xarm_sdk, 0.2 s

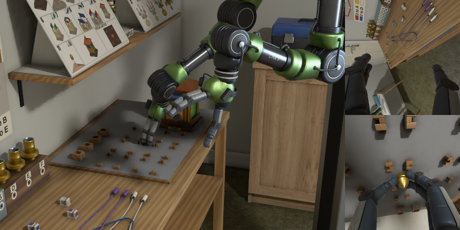R 572 -47 32, 31 1 -95, 29 95 10, 16, tips 0 -18 145, 12 15 147, -12 16 147. L 461 420 272, 65 29 -71, -65 -29 -71, 126, tips 0 75 145, 12 -74 147, -12 -74 147. Base. Camera 544 1637 790, -3 -93 -37, -100 3 0
right.set_servo_cartesian([572.2, -47.2, 31.6, 173.8, 16.8, 161.1])
right.set_gripper_position(111)
right.move_thumb(0.0, -18.2, 145.3)
right.move_index(11.5, 14.5, 146.7)
right.move_middle(-11.5, 16.0, 146.7)
left.set_servo_cartesian([461.1, 419.7, 271.9, -135.1, -0.1, -66.0])
left.set_gripper_position(850)
left.move_thumb(0.0, 75.2, 145.4)
left.move_index(11.5, -74.1, 146.5)
left.move_middle(-11.5, -74.1, 146.5)
base.move(0.0, 0.0, 0.0)

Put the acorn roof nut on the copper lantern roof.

right.set_servo_cartesian([572.5, -47.2, 35.0, 173.7, 16.8, 161.1])
right.set_gripper_position(9)
right.move_thumb(0.0, -14.1, 144.3)
right.move_index(11.5, 10.8, 145.7)
right.move_middle(-11.5, 14.1, 146.3)
left.set_servo_cartesian([461.3, 419.9, 271.8, -135.2, -0.1, -66.0])
